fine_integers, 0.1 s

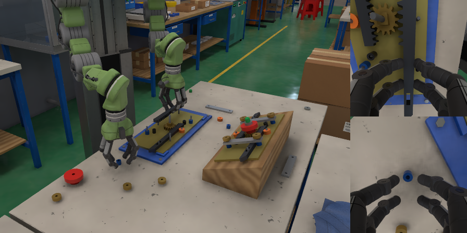R 500 -280 30, 0 0 -100, 20 98 0, 26, tips 18 -21 147, 18 21 147, -18 21 146, -18 -21 147. L 365 47 65, 1 -1 -100, -96 -28 0, 11, tips 19 13 146, 18 -13 146, -18 -13 146, -18 14 146. Base. Camera 1236 -671 598, -68 57 -45, 64 77 0
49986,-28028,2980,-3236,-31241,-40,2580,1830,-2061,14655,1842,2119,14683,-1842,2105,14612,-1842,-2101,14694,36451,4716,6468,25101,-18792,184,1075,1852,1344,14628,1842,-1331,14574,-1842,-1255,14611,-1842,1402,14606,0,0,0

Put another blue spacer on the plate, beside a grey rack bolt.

49996,-28018,2499,-3244,-31251,-34,2563,1867,-2109,14663,1842,2127,14705,-1842,2186,14651,-1842,-2115,14703,36439,4690,6126,25096,-18790,177,0,1846,195,14125,1842,209,13898,-1842,503,13856,-1842,-278,13884,3,-3,5
